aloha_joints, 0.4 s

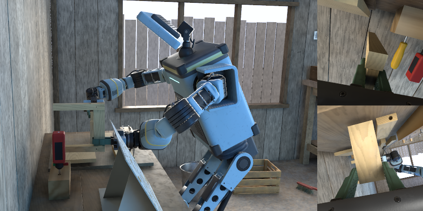R joints 90 62 -80 82 -26 66 -96, 516 -260 922, 0 94 -34, -100 0 2, 49. L joints 106 53 -123 124 -39 -77 -60, 551 231 934, 100 -9 1, 9 100 0, 15. Torso joints 414. Base. Camera 658 1753 1405, -23 -95 -21, -97 23 2
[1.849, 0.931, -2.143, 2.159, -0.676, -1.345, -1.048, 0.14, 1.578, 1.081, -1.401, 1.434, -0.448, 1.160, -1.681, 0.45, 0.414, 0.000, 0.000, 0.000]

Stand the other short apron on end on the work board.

[1.849, 0.932, -2.143, 2.158, -0.679, -1.345, -1.046, 0.00, 1.558, 1.070, -1.401, 1.416, -0.451, 1.158, -1.705, 0.35, 0.415, 0.000, 0.000, 0.000]
